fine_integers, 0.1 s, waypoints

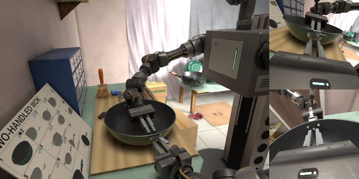R 559 198 82, -18 93 -31, 98 19 0, 12. L 546 254 60, 19 -98 -3, -98 -19 0, 14. Base. Camera 700 728 475, -15 -92 -36, -98 18 -5
55917,19754,8220,-12729,-15448,-9201,1229,54629,25377,5973,13678,-11324,13346,1391,0,0,0

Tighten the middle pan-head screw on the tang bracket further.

55695,20810,7795,-10120,-18027,-11367,1229,54649,25335,5984,13587,-11432,13291,1391,-10,-1,5
